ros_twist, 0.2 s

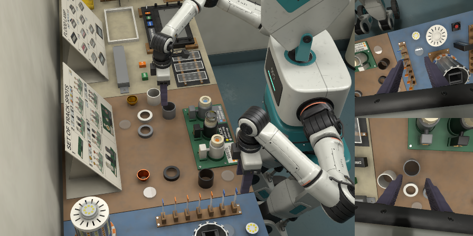R 508 -148 116, -1 0 -100, 2 100 0, 59. L 311 370 267, 0 0 -100, 0 100 0, 55. Base. Camera 571 1162 1422, -6 -67 -74, -100 9 0

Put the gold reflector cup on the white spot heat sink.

right_twist: {linear: {x: 0.188, y: -0.129, z: -0.056}, angular: {x: 0.00, y: -0.01, z: -0.11}}
right_gripper: {position: 0.059}
left_twist: {linear: {x: 0.000, y: 0.000, z: 0.000}, angular: {x: 0.00, y: 0.00, z: 0.00}}
left_gripper: {position: 0.055}
cmd_vel: {linear: {x: 0.000, y: 0.000}, angular: {z: 0.00}}
